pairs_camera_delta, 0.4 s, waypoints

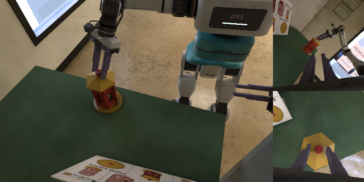R -155 -77 776, -26 79 55, -65 -57 50, 50. L 375 -3 691, -97 -13 19, 8 -96 -26, 20. Base. Camera 755, -6 -62 -78

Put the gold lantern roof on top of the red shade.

R: position x=-13 y=-35 z=-27 rotation rx=-0.1 ry=+0.0 rz=+0.0
